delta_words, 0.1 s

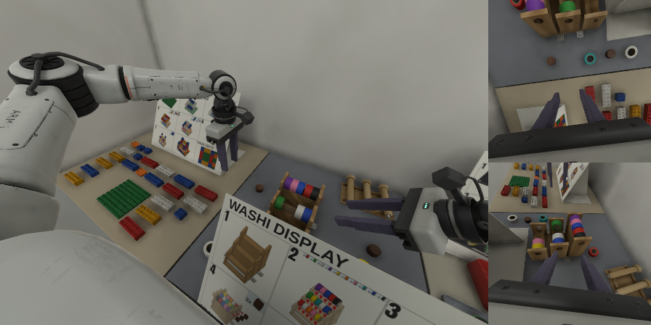R 267 368 245, -45 71 54, 73 -4 68, 58. L -52 367 449, 2 100 3, -52 4 -85, 50. Base. Camera 515, 0 63 77, 100 0 0

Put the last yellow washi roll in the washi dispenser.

R right 25 down 32 near 40 tipnear 1 cw 6 tipleft 1 L right 0 tipaway 0 B500500500
